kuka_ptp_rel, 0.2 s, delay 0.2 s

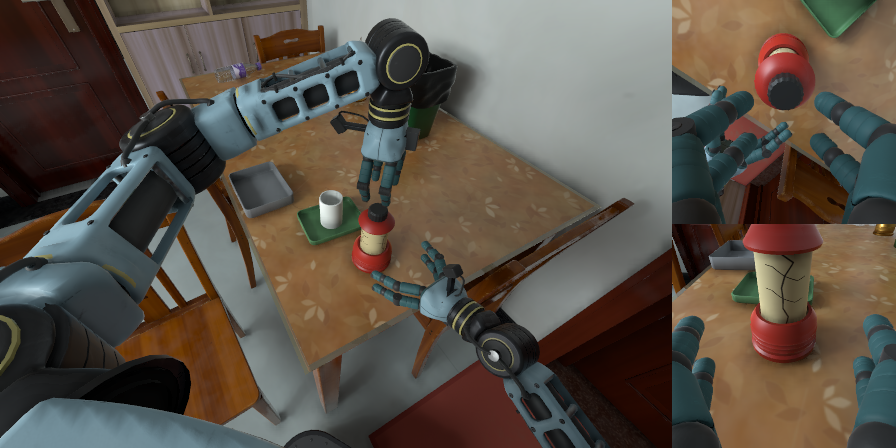R joints 14 28 -46 106 -121 23 -120, 479 56 80, 50 83 -24, 86 -51 0, 112, tips 19 -66 131, 19 66 131, -19 66 131, -19 -66 131. L joints 87 32 -71 85 86 -105 -124, 525 139 227, 2 -3 -100, 100 7 2, 43, tips 19 30 131, 19 -30 131, -19 -30 131, -19 30 131. Torso joints 639. Base. Head 26 48. Camera 125 35 577, 60 29 -74, 44 -90 0

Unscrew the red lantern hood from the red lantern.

R: PTP_REL {A1 0.04, A2 0.06, A3 -0.02, A4 -0.03, A5 0.15, A6 -0.05, A7 -0.07}
L: PTP_REL {A1 -0.02, A2 -0.10, A3 0.03, A4 -0.10, A5 -0.06, A6 -0.04, A7 -0.02}
L: GRIP(43.5)
